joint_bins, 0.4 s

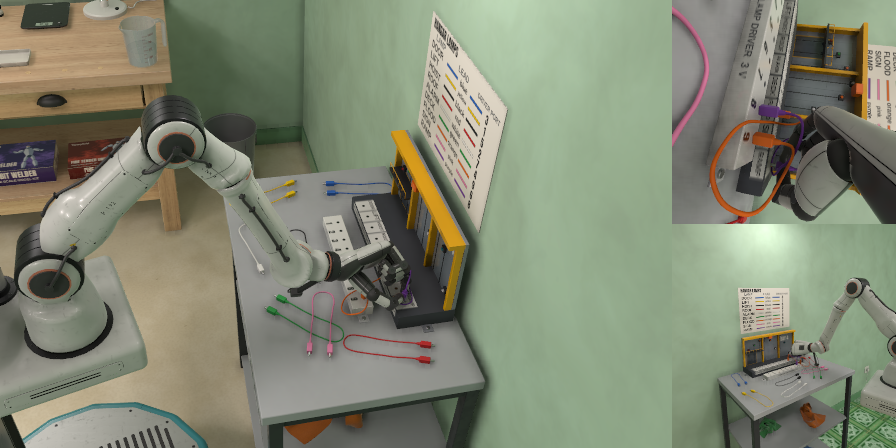R joints 11 39 116 14 -54 -50, 759 -173 864, 56 -66 -50, 81 58 13, 0, tips 23 51 155, 28 78 158, 9 64 88, -14 62 78, -32 60 71. Torso joints 510. Base. Camera 66 -1074 2033, 37 66 -65, 89 -45 4

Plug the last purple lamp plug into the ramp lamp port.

128 133 128 132 117 131 0 128 128 128 128 128 128 128 128 129 128 128 129 128 128 128 128 128 128 128
